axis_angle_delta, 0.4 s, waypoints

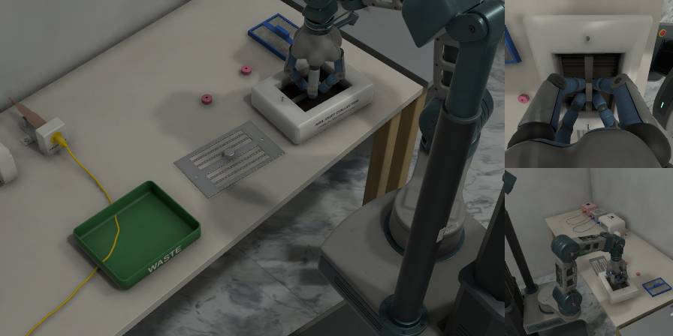R 451 -27 60, 0 0 -100, -73 68 0, 21, tips 0 -20 158, 20 0 158, 0 20 158, -20 0 158. Camera -535 851 1290, 53 -39 -75, -58 -81 1

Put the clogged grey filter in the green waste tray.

position: 0.0 0.0 0.0; rotation: 0.01 0.01 1.00 0.5; gripper: 0.1; thumb: 0.0 1.6 -0.8; index: -2.3 0.0 -1.3; middle: 0.0 -2.3 -1.3; ring: 2.2 0.0 -1.3
